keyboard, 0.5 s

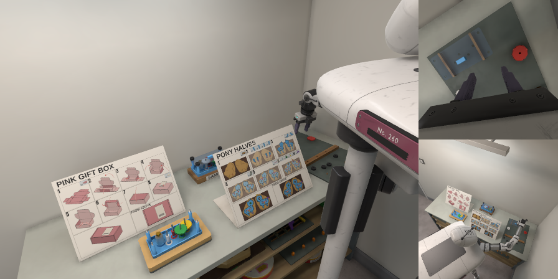R 475 622 1210, -7 97 23, 96 0 29, 57. Base. Camera 730, -4 46 89, 100 9 0

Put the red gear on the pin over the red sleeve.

> d77 f39 w48 i1 e10
